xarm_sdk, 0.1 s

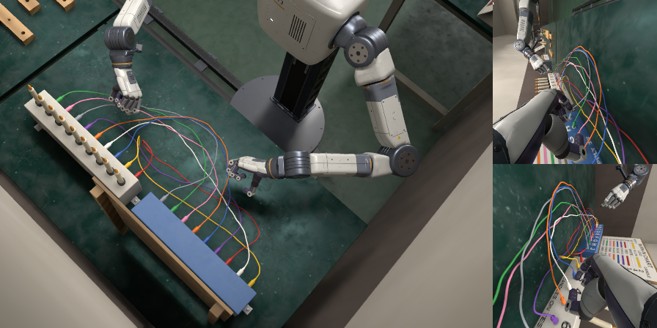R 614 -239 97, 73 0 -69, -5 100 -6, 9, tips 17 29 106, 18 63 108, 7 44 74, -9 40 66, -21 39 59. L 538 193 101, 71 -3 -70, 10 99 6, 32, tips 16 -14 108, 16 -79 109, 6 -44 74, -10 -40 66, -22 -39 59. Base. Camera 933 434 1490, -31 -18 -93, -68 73 9
right.set_servo_cartesian([614.3, -238.8, 97.1, -174.9, 46.3, -173.2])
right.set_gripper_position(80)
right.move_thumb(17.2, 29.2, 106.3)
right.move_index(17.7, 63.0, 107.8)
right.move_middle(6.7, 43.6, 74.1)
right.move_ring(-9.5, 39.9, 66.2)
right.move_little(-21.3, 39.2, 59.4)
left.set_servo_cartesian([538.3, 193.1, 101.5, 175.2, 45.2, 170.7])
left.set_gripper_position(282)
left.move_thumb(15.5, -14.5, 107.9)
left.move_index(15.6, -79.0, 108.9)
left.move_middle(6.4, -43.6, 74.3)
left.move_ring(-9.8, -40.2, 66.0)
left.move_little(-21.5, -38.6, 59.5)
base.move(0.0, 0.0, 0.0)

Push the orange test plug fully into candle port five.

right.set_servo_cartesian([661.4, -238.9, 96.2, -174.8, 46.8, -174.1])
right.set_gripper_position(50)
right.move_thumb(17.2, 31.2, 106.3)
right.move_index(17.7, 62.0, 107.8)
right.move_middle(5.7, 43.6, 74.1)
right.move_ring(-10.5, 39.9, 66.2)
right.move_little(-20.3, 39.2, 59.4)
left.set_servo_cartesian([538.2, 193.1, 101.4, 175.3, 45.2, 170.7])
left.set_gripper_position(284)
left.move_thumb(15.4, -14.2, 107.9)
left.move_index(16.1, -78.7, 109.1)
left.move_middle(6.4, -43.6, 74.4)
left.move_ring(-9.8, -40.2, 65.9)
left.move_little(-21.4, -38.6, 59.6)
